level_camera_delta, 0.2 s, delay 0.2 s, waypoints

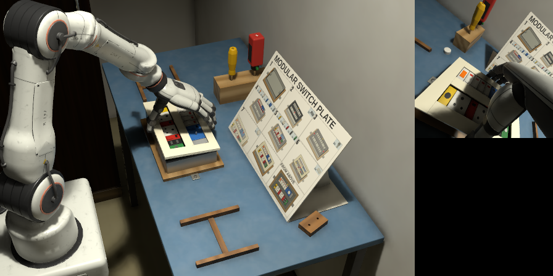R -95 1078 1249, -9 100 -2, 94 9 32, 136, tips 21 -22 171, 30 161 169, 6 161 172, -17 161 166, -40 151 142. Base. Camera 1155, 0 67 74, 100 1 0

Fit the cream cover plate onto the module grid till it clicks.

R497504499502500493500t498536505i500476507m500483503r500489504 B500499500
